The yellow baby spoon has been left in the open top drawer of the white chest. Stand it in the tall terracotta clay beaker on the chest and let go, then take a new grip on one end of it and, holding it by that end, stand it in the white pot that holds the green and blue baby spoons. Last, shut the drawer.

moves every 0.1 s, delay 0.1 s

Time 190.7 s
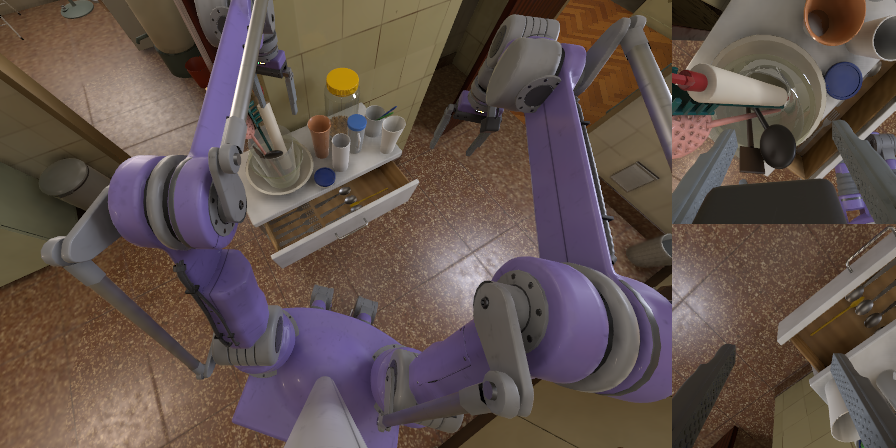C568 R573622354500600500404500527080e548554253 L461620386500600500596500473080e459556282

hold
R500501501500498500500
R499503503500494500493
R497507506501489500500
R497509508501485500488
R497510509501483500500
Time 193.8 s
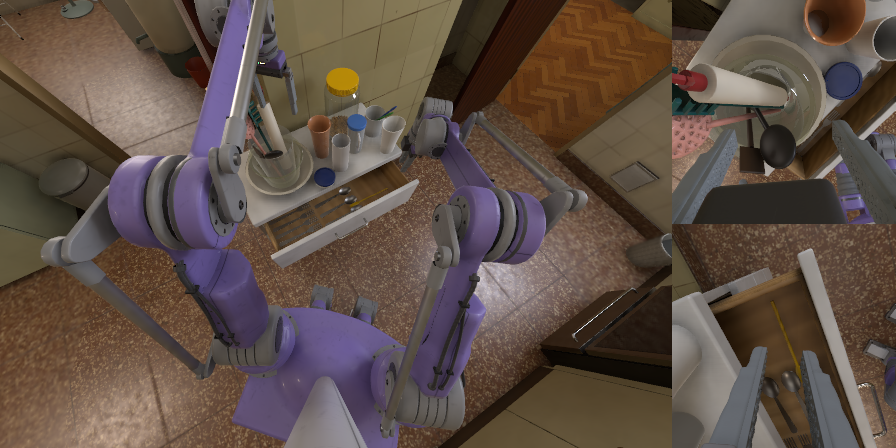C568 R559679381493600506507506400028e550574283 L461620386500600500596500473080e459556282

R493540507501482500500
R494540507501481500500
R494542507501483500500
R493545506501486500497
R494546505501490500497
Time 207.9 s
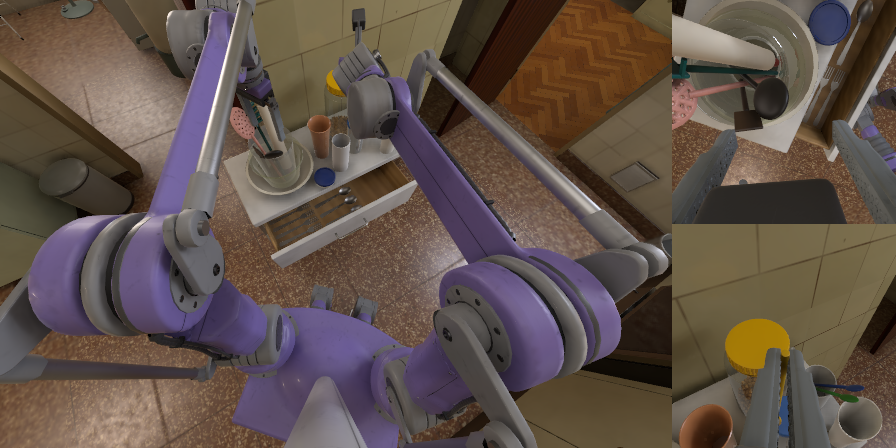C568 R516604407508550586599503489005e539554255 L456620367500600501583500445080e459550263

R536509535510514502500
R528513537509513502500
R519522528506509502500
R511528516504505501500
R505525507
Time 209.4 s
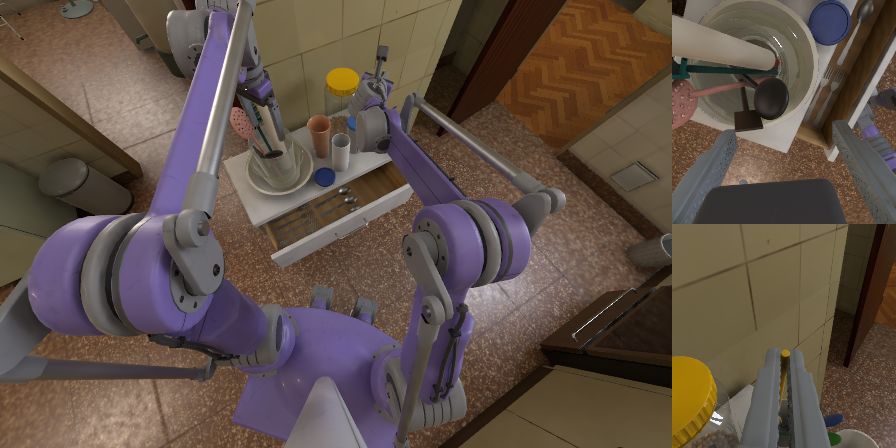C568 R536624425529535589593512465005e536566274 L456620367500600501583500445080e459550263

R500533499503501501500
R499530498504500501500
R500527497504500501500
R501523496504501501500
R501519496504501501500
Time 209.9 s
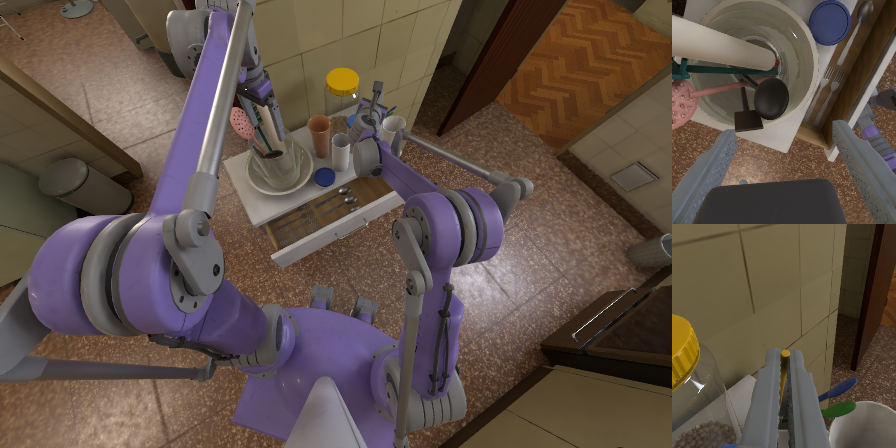C568 R536641424529528591593516466005e535572281 L456620367500600501583500445080e459550263

R500515497504501501500
R500508498
hold
hold
hold
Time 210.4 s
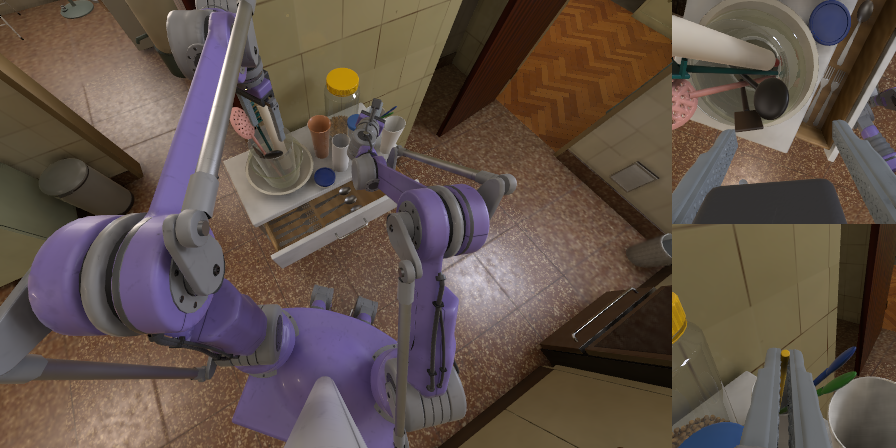C568 R536647423530524592592519465005e534575284 L456620367500600501583500445080e459550263

R500500500500500500525
hold
hold
hold
hold
hold
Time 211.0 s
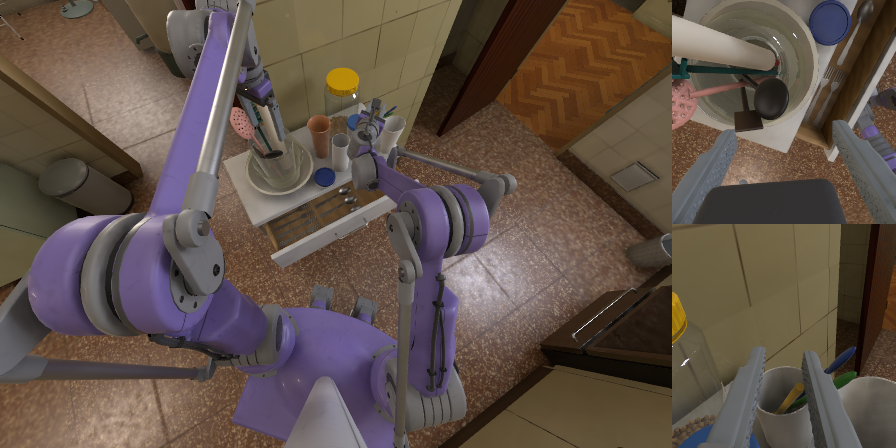C568 R536647423530523592592519465030e534575284 L456620367500600501583500445080e459550263

hold
hold
R498492494
R496485487
R497484475498500502500
R501488465497501505497
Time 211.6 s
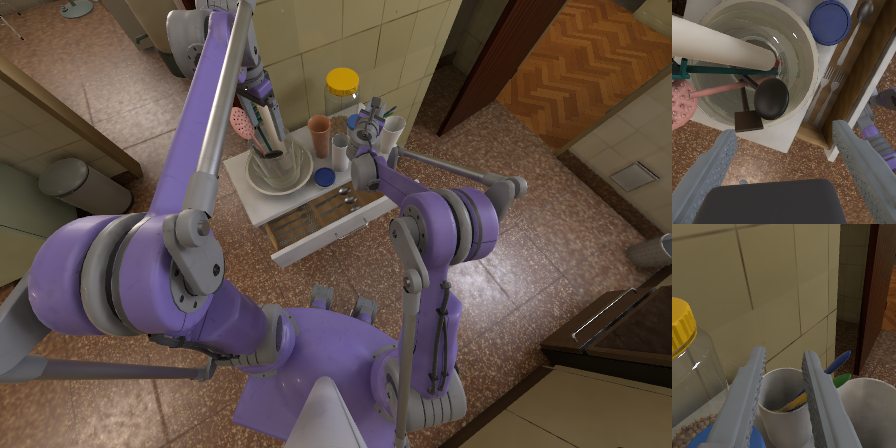C568 R535643419530524592592519465030e535572281 L456620367500600500583500445080e459550263

R507501458495501507500
R511514454493501509500
R513520452492502511500
R513521452491502511496
R511523453490502512500
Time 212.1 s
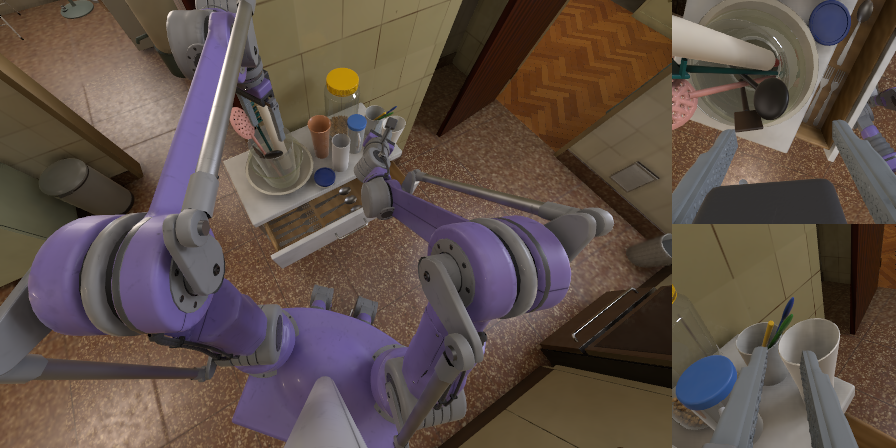C568 R540647394527539588587530460023e538560266 L456620367500600500583500445080e459550263

R510526454490502513496
R509529457490502514500
R507531461489502514497
R505532466489503514500
R502532469489503515497
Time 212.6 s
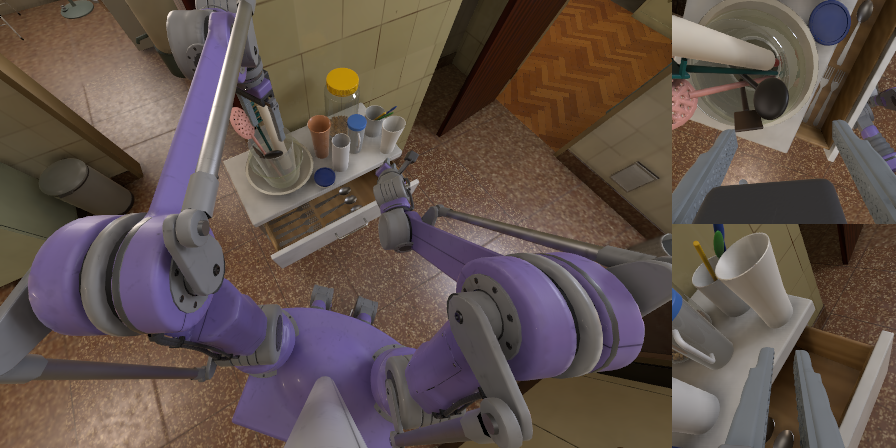C568 R544663370517560578576542450016e542555255 L456620367500600501583500445080e459550263

R500533473488502515500
R500533476488502515496
R499532478489502515500
R497532479489502515500
R497533480489502514500
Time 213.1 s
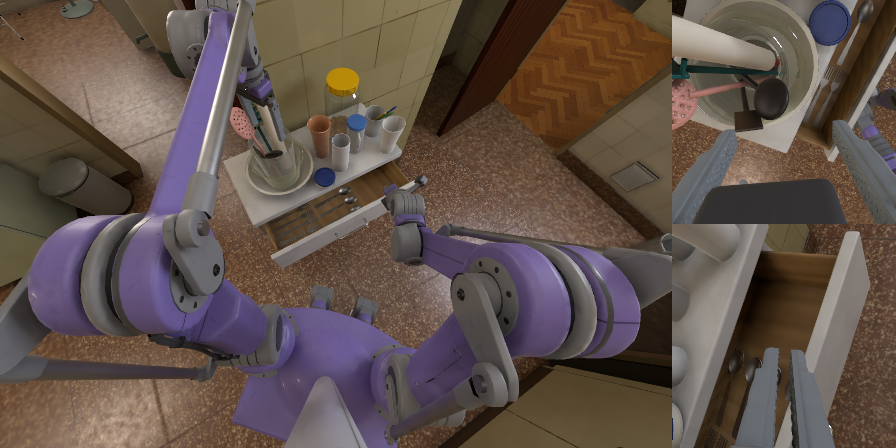C568 R544681356500578563560551438008e545556258 L456620367500600501583500445080e459550263

R498533481489502514497
R497533482489502514500
R496534484489502514495
R494534491491502512500
R493533498493501508500
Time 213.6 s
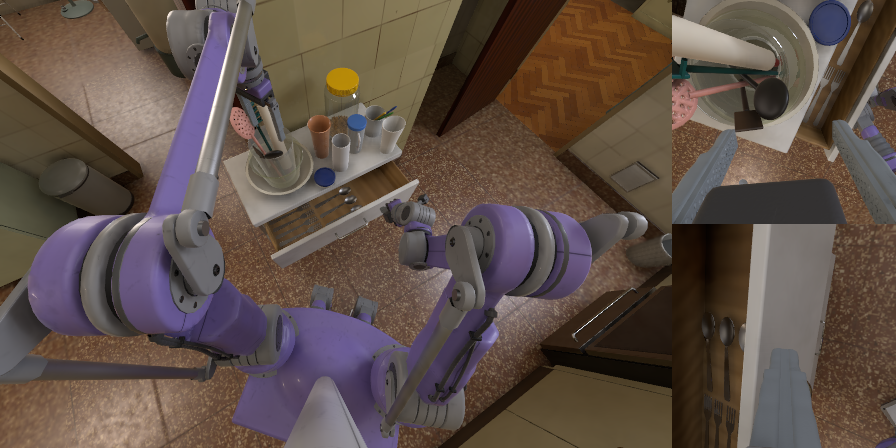C568 R542700347480586548543551426000e549564271 L456620367500600501583500445080e459550263

R493525503496500504500
R495516506498500502500
R497508504
hold
R500500500
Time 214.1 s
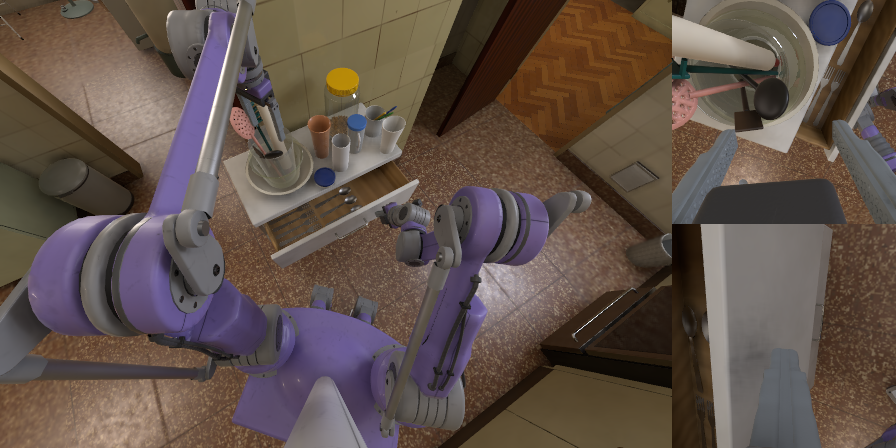C568 R540710348475587543540550423000e551574282 L456620367500600501583500445080e459550263

hold
R500500501
R498500505
R494500510502500501500
R491500515504500502500
R489500520506500503500
R484500529509500505500
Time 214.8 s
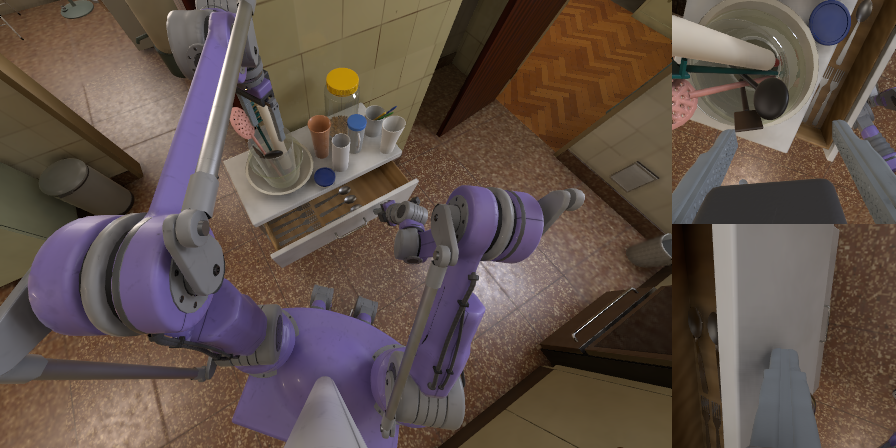C568 R538710352474585546539552424000e550575284 L456620367500600501583500445080e459550263

R480500536511500507500
R479500538513500508500
R479499537513501507500
R482499533511501506500
R484499528509500505500
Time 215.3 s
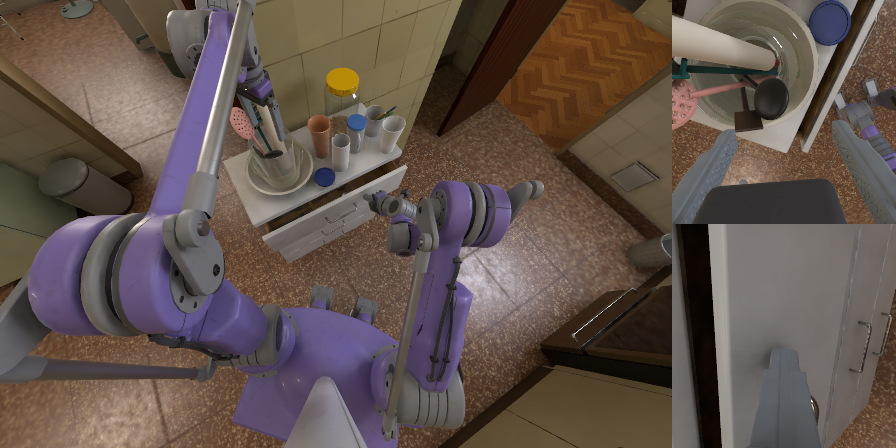C568 R528710369465571561532570436000e548584292 L456620367500600501583500445080e459550263

R487499523507500504500
R489499519505500503500
R491499516504500503500
R492499514504501502500
R495499509
